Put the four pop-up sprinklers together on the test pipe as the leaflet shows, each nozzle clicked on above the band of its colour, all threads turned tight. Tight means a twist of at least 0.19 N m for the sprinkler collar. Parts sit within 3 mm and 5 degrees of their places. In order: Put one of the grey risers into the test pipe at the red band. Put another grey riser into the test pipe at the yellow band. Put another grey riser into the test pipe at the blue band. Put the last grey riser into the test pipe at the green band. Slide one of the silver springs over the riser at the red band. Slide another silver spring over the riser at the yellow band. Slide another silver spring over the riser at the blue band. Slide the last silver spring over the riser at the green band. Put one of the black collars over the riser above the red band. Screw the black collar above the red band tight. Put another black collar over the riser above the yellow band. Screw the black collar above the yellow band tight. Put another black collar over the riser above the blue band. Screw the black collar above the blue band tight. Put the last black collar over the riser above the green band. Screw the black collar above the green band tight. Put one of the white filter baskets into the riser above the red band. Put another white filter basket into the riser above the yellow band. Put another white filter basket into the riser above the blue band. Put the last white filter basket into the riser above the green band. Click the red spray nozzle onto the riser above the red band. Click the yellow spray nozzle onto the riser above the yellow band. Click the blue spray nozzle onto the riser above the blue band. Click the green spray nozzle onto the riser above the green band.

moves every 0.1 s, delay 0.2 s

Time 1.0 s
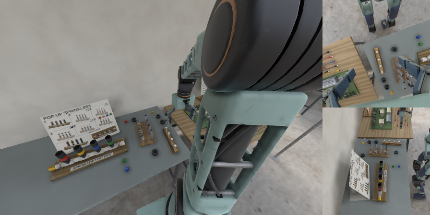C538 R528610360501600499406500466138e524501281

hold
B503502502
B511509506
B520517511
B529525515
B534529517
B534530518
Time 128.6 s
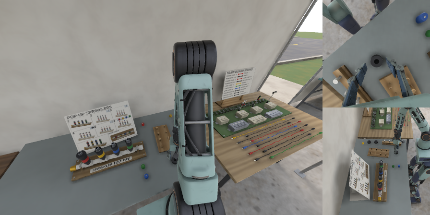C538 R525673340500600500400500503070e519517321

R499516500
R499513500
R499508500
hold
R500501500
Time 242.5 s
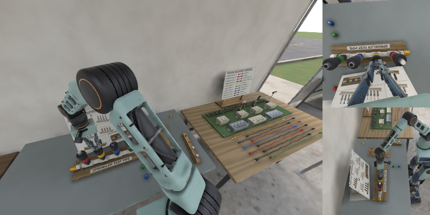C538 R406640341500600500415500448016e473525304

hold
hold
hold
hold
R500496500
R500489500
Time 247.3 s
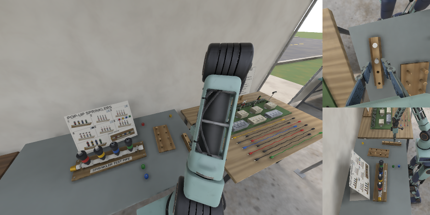C538 R559666358500600500408500460038e539519320

R500506500
hold
hold
R500500500500500500474
hold
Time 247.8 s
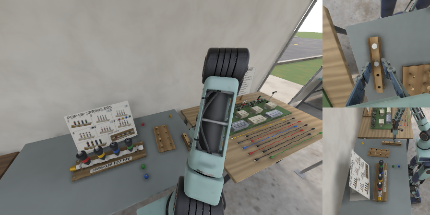C538 R559669358500600500408500460038e540520322

hold
hold
hold
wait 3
R500492500
R498483500
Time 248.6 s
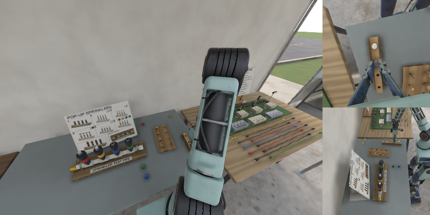C538 R559669358500600500408500460016e540520322

R492473499
R483468498
R468473497
R454480496
R447485496
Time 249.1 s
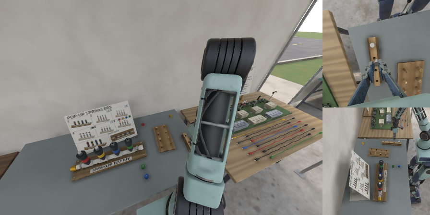C538 R553657358500600501408500460016e532512312

R447485496
R448485496
R448485496
R447485496
R447485495
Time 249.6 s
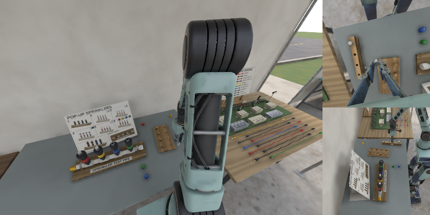C538 R524648355501600501408501460016e519507301

R448484495499500501500
R448484496
R446484497
R447485496
R447485496
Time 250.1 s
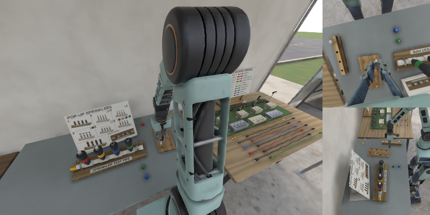C538 R495639353501600500408501460016e512505294

R448485496
R448485496
R447484496
R447484496
R447485496
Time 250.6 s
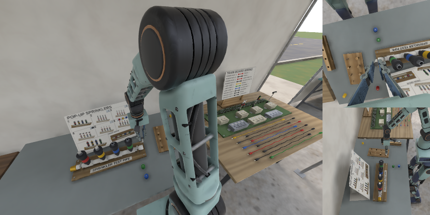C538 R466631351501600500408501460016e504506294

R447484496
R449486496
R451491496e476511505
R456499496e476512506
R472510498500499501500e482510507
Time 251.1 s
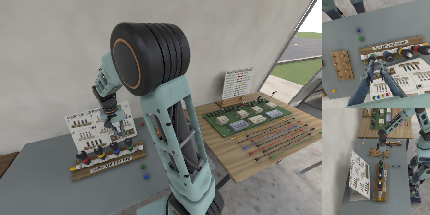C538 R437622349501600500408501461016e492511297

R487518500
R496515500500500502500
R499509500
R501503500
hold
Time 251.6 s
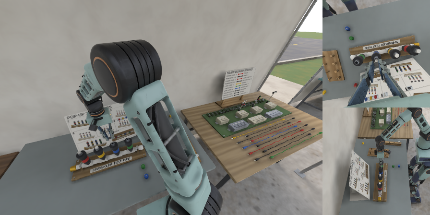C538 R426628348500600500408500460016e486515299

hold
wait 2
R501502500
R501506500
R501509501
R501511501
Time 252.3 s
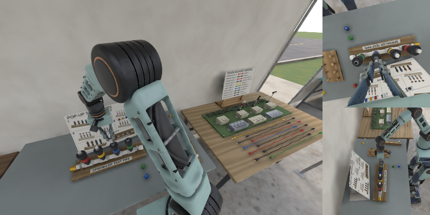C538 R427629348500600500408500460016e486515300

R500515500
R500518500
R500516500
R500512500
R500507500
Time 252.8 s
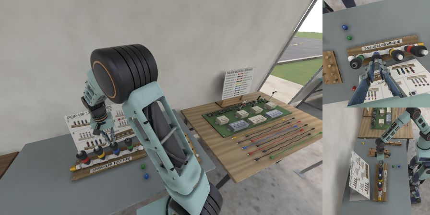C538 R427637348500600500408500460016e483517302

hold
hold
R500500500500500500522
hold
hold
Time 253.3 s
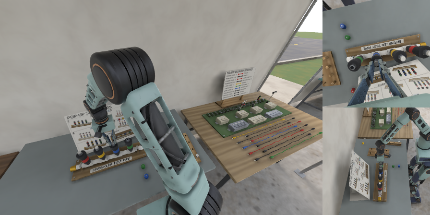C538 R427639348500600500408500460016e483518303

hold
hold
hold
R500498499
R500492499
R502486500
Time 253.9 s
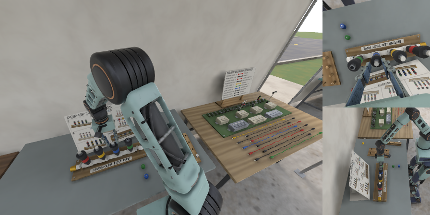C538 R427639348500600500408500460038e483518302

R513485500
R526488499500501500500
R540497499
R549507499
R552511499499501499500
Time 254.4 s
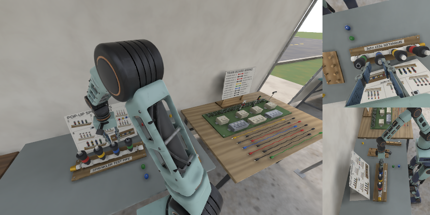C538 R435633348499600501408500461038e491512299

R554510498500502499500
R553510498
R553510498500501500500
R553511499499502499500
R554511498
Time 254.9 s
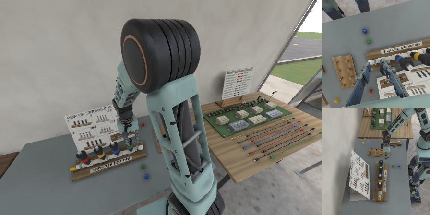C538 R464639347499600500407500462038e503507295

R553510498500501499500
R552510498
R553510499500501499500
R553510499500502499500
R553510499
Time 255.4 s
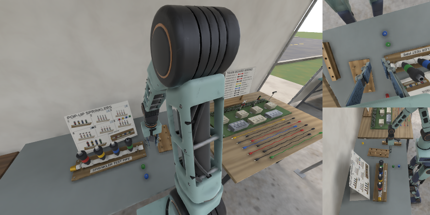C538 R493645346499600500407499464038e513505294

R553510498500501499500
R554511498500501499500
R553511499500501499500
R553510499500502499500
R553510499
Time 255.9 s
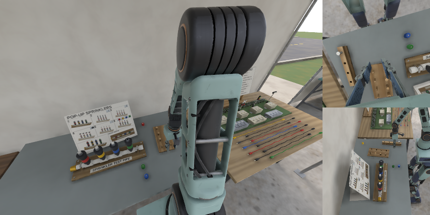C538 R523650345499600500406499467038e522506299

R554510499501501499500
R554511498
R550511498500501498500
R542511499
R527515500500501499500
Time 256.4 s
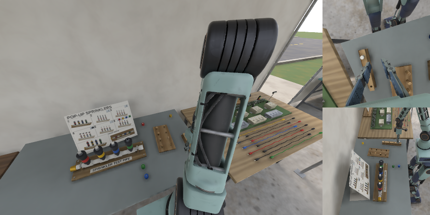C538 R552656344499600500405499469038e534509306

R512518500
R503513501
R500506500
R499502500
R499501500
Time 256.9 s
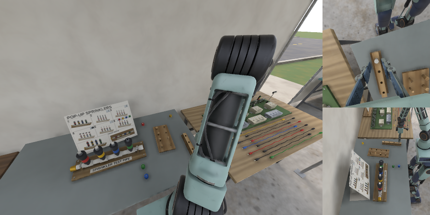C538 R562663343500600500405500470038e541514312

hold
hold
hold
R500506500
R500512499
R500513500
